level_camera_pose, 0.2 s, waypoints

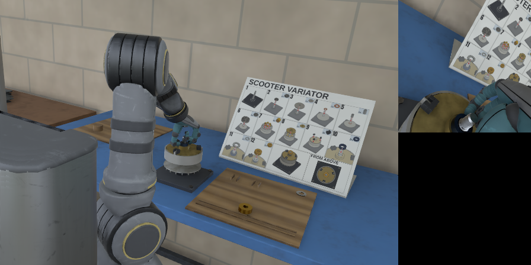R -10 358 911, -8 99 11, 83 1 56, 16, tips 14 19 91, 15 59 92, 5 37 54. Base. Camera 456, 3 32 95, 100 -9 0
R498589478492599511583501556016t500500500i500500500m500500500 B500500500

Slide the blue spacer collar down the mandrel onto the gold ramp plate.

R498589478491599512583500556022t499496500i499504500m500500505 B500499500
